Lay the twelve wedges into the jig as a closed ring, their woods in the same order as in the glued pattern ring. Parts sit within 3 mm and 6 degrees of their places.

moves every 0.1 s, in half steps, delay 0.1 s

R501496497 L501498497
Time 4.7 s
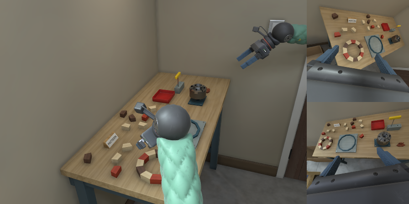C528 R596600528424564509515504599110e756591557 L493614411475566571577469556110e529669289

R501494497 L501494497
R501486497e487502506 L501486497e500490504
R501474497e489488505 L501474497e502478504
R503460496e489474505 L500462496e501466502
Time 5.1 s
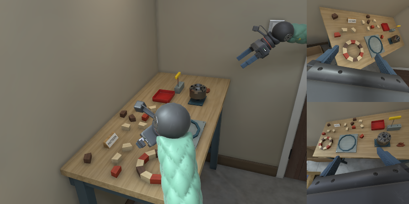C528 R596598529424564509515504599110e756589557 L493612412475566571577469556110e528666289

R503452496e487472506 L502454495e497458504
R503440496e482476509 L500444496e495452507
R501442497e482474509 L501444497e495452509
R501450497e486470507 L501446497e496454506
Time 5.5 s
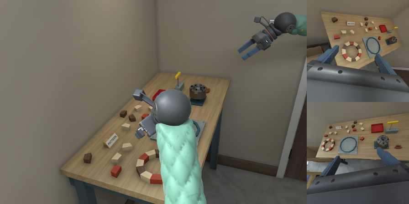C528 R596587528424565509515504599110e756581557 L493601411475566571577469556110e528657289

R501452497e487470506 L501450497e498456505
R501454497e487470506 L501456497e500460504
R503456496e487470506 L501456497e500460504
R501454497e487470506 L501456497e502460504
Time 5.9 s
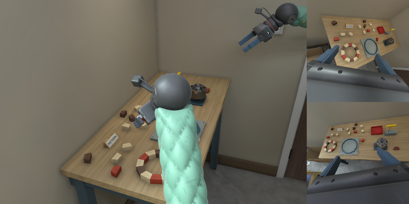C528 R596577529424564509515504599110e756572557 L493591411475566571577469556110e528648290

R501452497e486470507 L501450497e500456504
R501450497e487468506 L501450497e500454504
R503452496e487468506 L500454496e499456503
R503454496e487472506 L500456496e499460503
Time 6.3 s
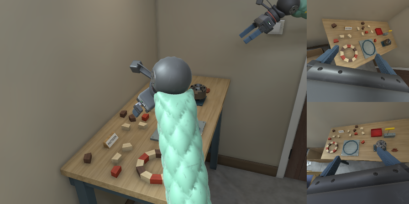C528 R596568529424565509515504599110e756562557 L493582411475566571577469556110e528638289

R503454496e486474507 L500456496e500460504
R501456497e486472507 L501456497e500460504
R501454497e486470507 L501452497e500458504
R501452497e486472507 L503454496e500458504
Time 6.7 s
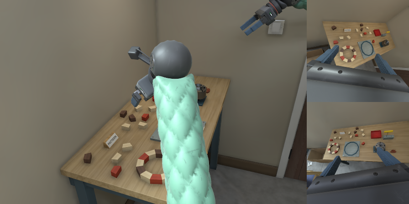C528 R596559529424564509515504599110e756553557 L493573411475566571577469556110e528629289

R503456496e487470506 L503456496e502460504
R503462496e489466505 L501464497e505464502
R503472496e489478505 L500474496e505474502
Re487498506 L500486496e502488504
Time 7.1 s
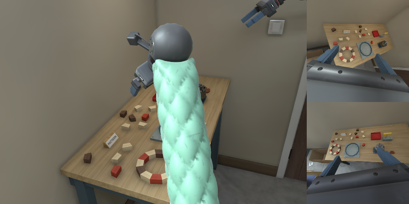C528 R596552528424565509515504599110e757543557 L493566411475566571577469556110e529621289

hold
hold
R501494497 L501498497
hold
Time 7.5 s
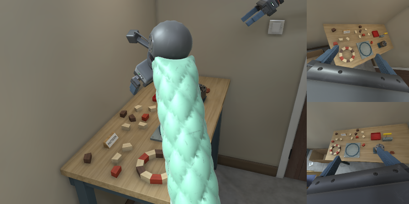C528 R596553529424565509515504599110e757543557 L493566412475566571577469556110e529621289

hold
B502504500
B507513500
B514524500
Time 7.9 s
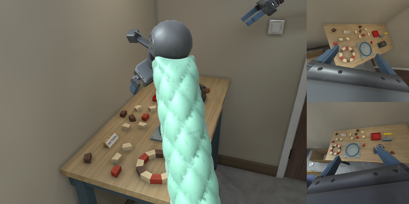C528 R595552528424564509515504599110e754543556 L492566411475566571577469556110e527621287

B520535500
B525544500
B529551500
B532556500
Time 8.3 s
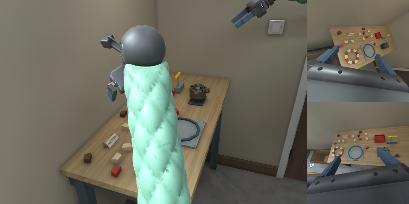C528 R577552517424565509514504599110e735546547 L474567400475566571577469556110e510621277

B534559500
B535560500
B532556501
B530553501
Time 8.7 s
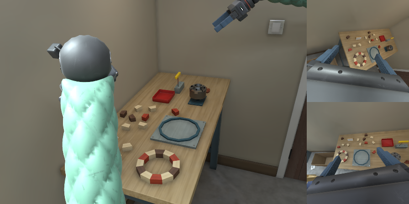C528 R550552502424565509515504599110e714543532 L448567385475566571577469556110e486621264

B527548500
B523539500
B516528501
B510518501
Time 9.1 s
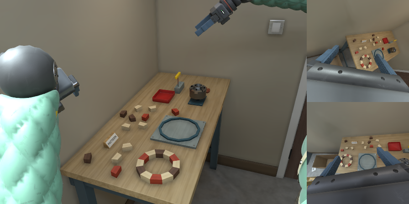C528 R535552493424565509514503599110e698542522 L433567376475566571577469556110e469621254

hold
hold
hold
hold
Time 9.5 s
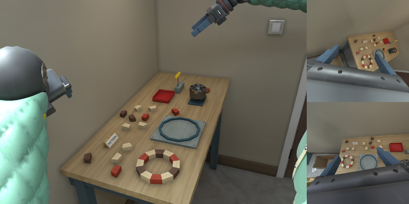C528 R536552493424564509514504599110e697541521 L433566376475566571577469556110e468621253

hold
hold
hold
hold
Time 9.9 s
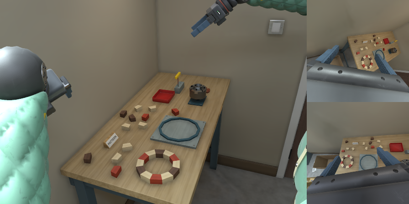C528 R534552493424565509514504599110e695544522 L432567376475566571577469556110e468621253

hold
hold
R494506496500502500460
R480514492500506500460
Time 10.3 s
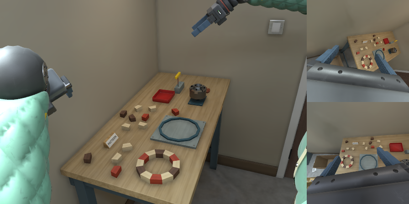C528 R534553493424565509515504599110e695544522 L433566376475566571577469556110e468621253

R460530486499512498460e402612540
R445544482500518496460e368630543
R432558477500522496460e352616538
R423564473500526496477e344596530
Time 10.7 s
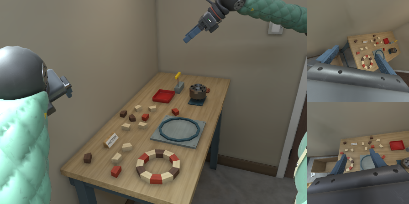C528 R524562490427566517526504596049e673565530 L432567376475566571577469556110e468621253

R419564470500528496500e340590519
R418568468500528496500
R419570470500528496500
R417574471500528496500
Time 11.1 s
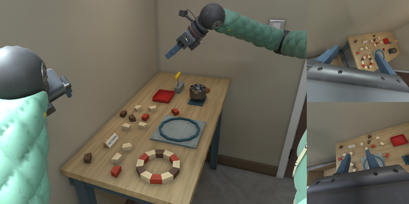C528 R504578484435569532547503588046e642583531 L432566376475566571577469556110e468621253

R416574473500528496500
R418572473498528496500
R420572472498528496500
R422572471498526496500e386540466
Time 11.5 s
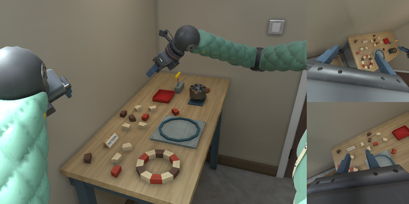C528 R487594479445571543563502577046e615598525 L432566376475566571577469556110e468621253

R420574472498526496500e389498477
R420572472498528496500e392466487
R421572474498528496500e392452487
R421572474496526497500e391448481
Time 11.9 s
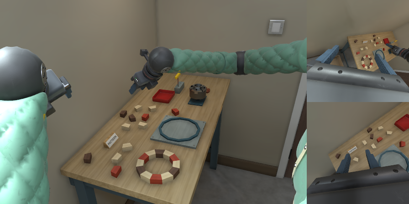C528 R472608474455573551576501565046e594594522 L432566375475566571577469556110e468621253

R421574474496526497500e391448477
R423572473496526497500e390448469
R423572473495526498500e388448460
R424572474495526498500e389450453
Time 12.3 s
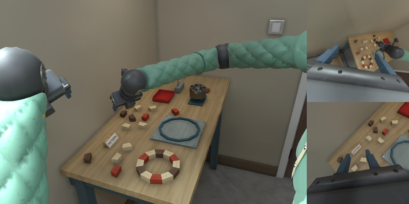C528 R455624468467575557587501550046e572583516 L432566375475566571577469556110e468621253

R424574474495526498500e387466441
R425572474495526498500e400506430
R426574471495526498500e405522421
R426580471495526498500e404518415
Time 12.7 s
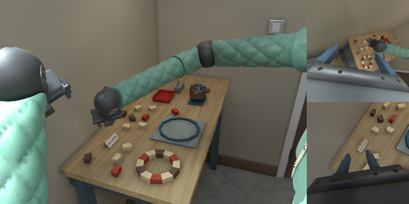C528 R438640463480577560595500532046e551580503 L432567375475566571577469556110e468621253

R427574473496524500500e410526410
R430576474496524500500e421544405
R440574476496520500500
R450566479497516499500
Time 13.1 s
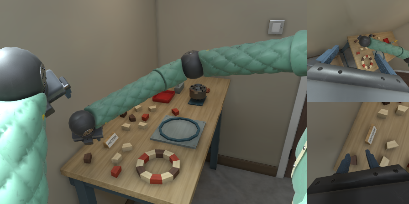C528 R423656458491579561599500515046e536586486 L432567375475566571577469556110e468621253

R467552487497512499500
R483532493
R497514499498502501500
hold
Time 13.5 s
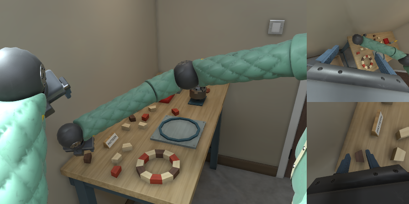C528 R418665456495580560600499509046e532591478 L432566375475566571577469556110e468621253

hold
hold
hold
hold
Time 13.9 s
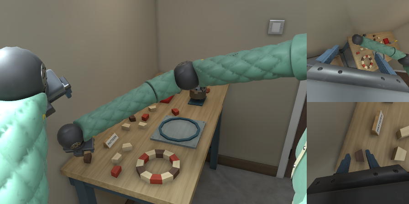C528 R418665456495580560600499509046e531591478 L432566375475566571577469556110e468621253

hold
R504494500
hold
hold
hold
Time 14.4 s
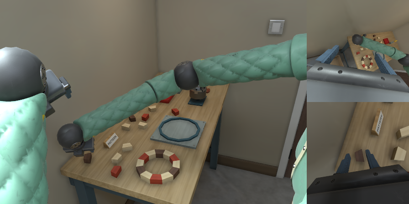C528 R418664456495580560600500509046e532591478 L432566375475566571577469556110e468621253

R503516501
R502534504
R504538503
R504528503501500502460
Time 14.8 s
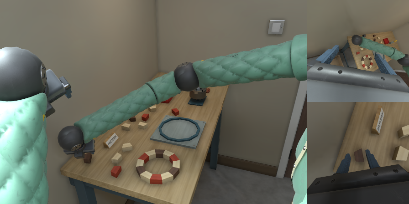C528 R418669456495580560600499509046e532593477 L432566375475566571577469556110e468621253

R504516500501500502460
R503504501500500500460
R503498501500500500490
R503498501500500500490
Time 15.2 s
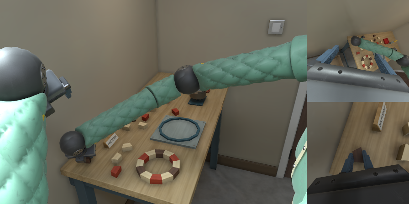C528 R418672456495580560600500509027e532594476 L432566375475566571577469556110e468621253

R503498501500500500490
hold
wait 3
R503488501
R506476504500498500500
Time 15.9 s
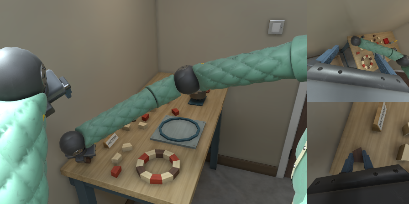C528 R418672456495580560600500509027e532594476 L432567375475566571577469556110e468621253

R523462516500490500500
R544456528498482501500
R565456544498472501500
R580460555500464500500
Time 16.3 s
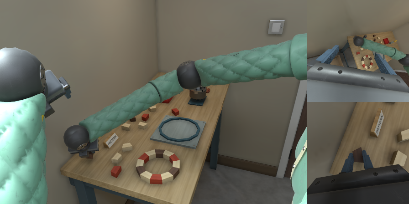C528 R423666460489580559598500518027e540590489 L432567375475566571577469556110e467621254

R587464562500460500500
R588472558499460498500
R585474557500460500500e597466582
R585478557500460500500e601466576
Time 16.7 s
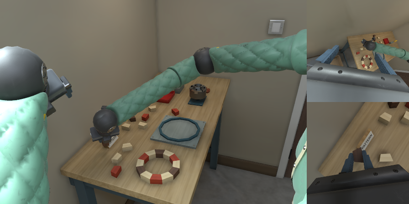C528 R441659472473580554590500544027e562582510 L432566375475566571577469556110e468621253

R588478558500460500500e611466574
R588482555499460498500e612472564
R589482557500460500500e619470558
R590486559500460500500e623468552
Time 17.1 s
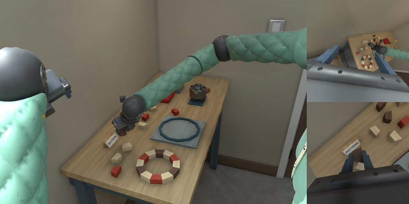C528 R460655485457580543571500571027e587575525 L432566375475566571577469556110e468621253

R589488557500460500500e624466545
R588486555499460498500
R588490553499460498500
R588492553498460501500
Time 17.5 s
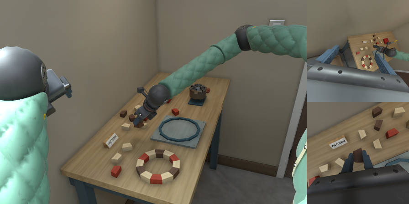C528 R476653495448580531551499586018e614567533 L432566376475566571577469556110e468621253

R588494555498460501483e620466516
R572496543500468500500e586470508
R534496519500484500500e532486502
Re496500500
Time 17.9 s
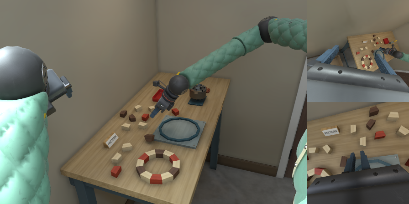C528 R492652505442580517528500596007e634562536 L433566376475566571577469556110e468621253

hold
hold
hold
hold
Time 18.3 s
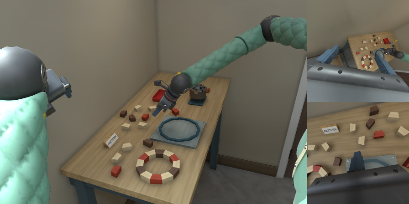C528 R491653505442580517528500596000e634562536 L432567376475566571577469556110e468621253

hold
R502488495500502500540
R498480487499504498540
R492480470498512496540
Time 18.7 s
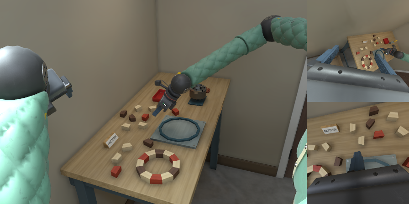C528 R492651504443580517529500596008e634561536 L432566376475566571577469556110e468621253

R486488451498520492538
R483502437497528490500e415516494
R482516431497530488500
R484528430495530489500 L501498497
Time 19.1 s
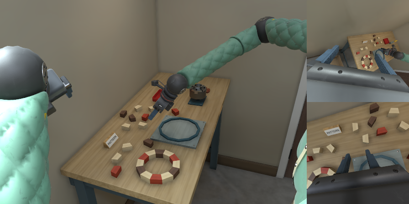C528 R489650494450583524543500590046e621564535 L432566376475566571577469556110e468621253

R484538430495530489500
R486548438494528492500e410540479
R490552447495522494500
R493542468498514496500
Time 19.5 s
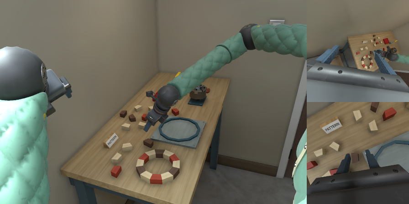C528 R485660481461588529560500580046e605572531 L432567376475566571577469556110e468621253

R499528483499506498500
hold
hold
R503498501
